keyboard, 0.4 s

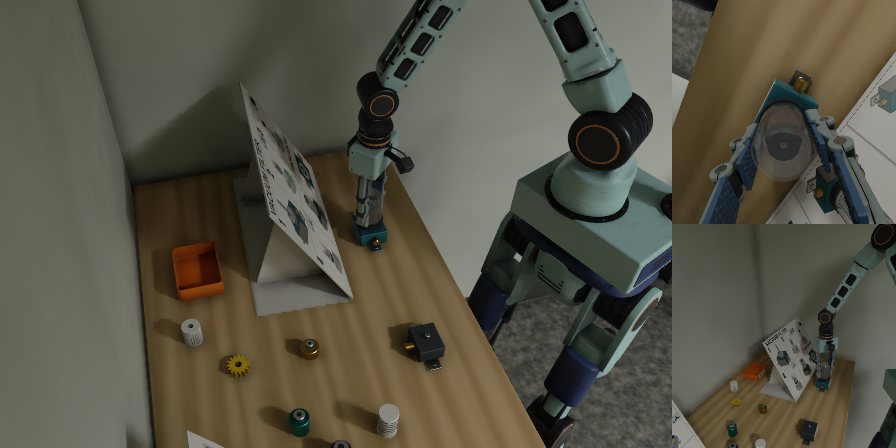R 78 924 991, 0 100 0, -51 0 -86, 50. Camera 1001, 0 70 71, 100 -1 0

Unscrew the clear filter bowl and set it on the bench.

> q45 x9
